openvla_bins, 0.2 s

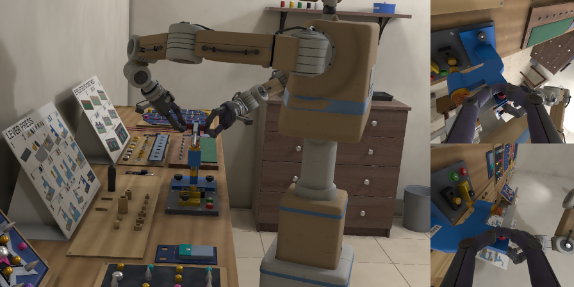R -24 -48 1661, -54 38 -75, 6 -87 -48, 0, tips 0 -7 144, 0 3 143. L -96 -54 1656, 52 60 61, -4 -70 72, 0, tips 0 3 144, 0 -6 145. Base. Camera 562, 5 -97 -24

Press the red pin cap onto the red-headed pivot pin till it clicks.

125 128 128 128 128 128 0 128 128 128 128 128 128 131 129 129 128 128 128 0 128 128 128 128 128 128 128 128 128
